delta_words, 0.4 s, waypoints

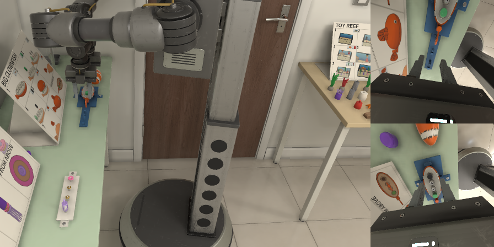R -344 814 1354, 0 100 0, 99 0 13, 38. L -330 795 1197, 0 100 0, 99 0 12, 40. Base. Camera 892, 6 60 80, 100 -9 0

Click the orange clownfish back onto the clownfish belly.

R up 6 away 133 tipaway 0 open 28 L away 1
